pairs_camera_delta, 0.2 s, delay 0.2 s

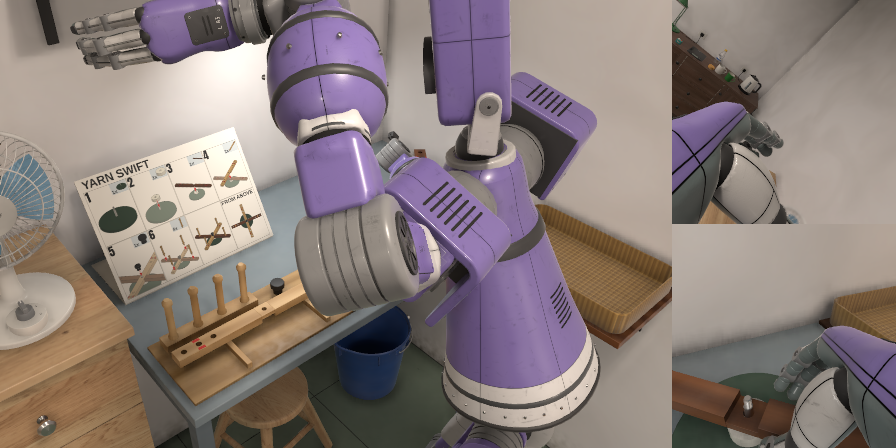R 247 -94 1764, 0 42 91, 100 1 -1, 44, tips 15 17 124, 24 77 126, 7 76 125, -10 40 66. L -236 -234 735, -76 -19 62, 62 -50 60, 96, tips 15 12 123, 21 -106 124, 4 -106 125, -13 -107 122. Base. Camera 1014, 0 -82 -57

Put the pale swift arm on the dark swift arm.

R: position x=-29 y=-18 z=-52 rotation rx=+0.1 ry=-8.8 rz=-6.1 thumb thumb_x=+0 thumb_y=-1 thumb_z=+0 index index_x=+0 index_y=+0 index_z=+0 middle middle_x=+0 middle_y=+1 middle_z=+0 ring ring_x=+0 ring_y=+0 ring_z=+0 | L: position x=+0 y=+0 z=+0 | base forward=+0 left=+0 turn_left=+0.0
